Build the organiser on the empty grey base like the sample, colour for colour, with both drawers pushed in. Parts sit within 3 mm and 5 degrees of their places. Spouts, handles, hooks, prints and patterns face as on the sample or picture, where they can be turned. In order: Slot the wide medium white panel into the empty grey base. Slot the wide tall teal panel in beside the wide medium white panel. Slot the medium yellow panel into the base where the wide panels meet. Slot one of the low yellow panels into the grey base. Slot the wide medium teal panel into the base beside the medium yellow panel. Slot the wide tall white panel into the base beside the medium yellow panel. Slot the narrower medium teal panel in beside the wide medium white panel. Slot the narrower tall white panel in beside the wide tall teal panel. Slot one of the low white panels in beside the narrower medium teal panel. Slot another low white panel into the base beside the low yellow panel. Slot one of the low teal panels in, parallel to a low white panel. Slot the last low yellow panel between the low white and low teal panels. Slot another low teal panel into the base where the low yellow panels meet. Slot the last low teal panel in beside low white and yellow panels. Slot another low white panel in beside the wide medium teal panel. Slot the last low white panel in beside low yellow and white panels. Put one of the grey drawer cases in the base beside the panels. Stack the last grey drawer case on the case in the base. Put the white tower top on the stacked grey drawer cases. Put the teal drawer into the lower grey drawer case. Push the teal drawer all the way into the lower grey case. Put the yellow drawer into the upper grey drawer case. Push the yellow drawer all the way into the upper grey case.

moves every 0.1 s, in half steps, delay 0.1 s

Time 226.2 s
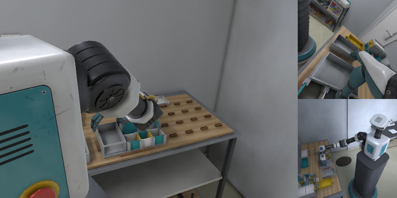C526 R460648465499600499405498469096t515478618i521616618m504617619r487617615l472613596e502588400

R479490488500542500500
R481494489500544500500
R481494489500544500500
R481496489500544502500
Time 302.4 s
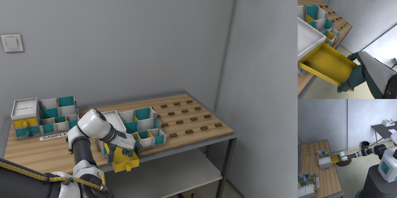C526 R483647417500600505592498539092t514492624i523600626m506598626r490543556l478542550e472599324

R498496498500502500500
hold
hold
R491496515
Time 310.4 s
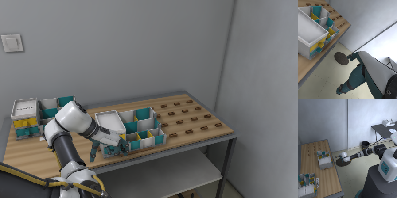C526 R470638406500600500592500540096t515488623i524606624m506606625r490540566l479539559e474599319

hold
hold
hold
hold
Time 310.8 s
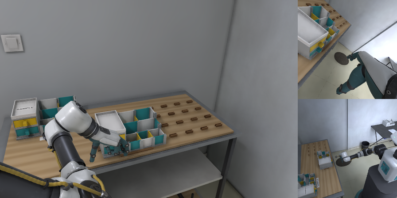C526 R470638406500600500592500540096t515488623i524606624m506606625r490540566l479539559e474599319

hold
hold
hold
hold
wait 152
done
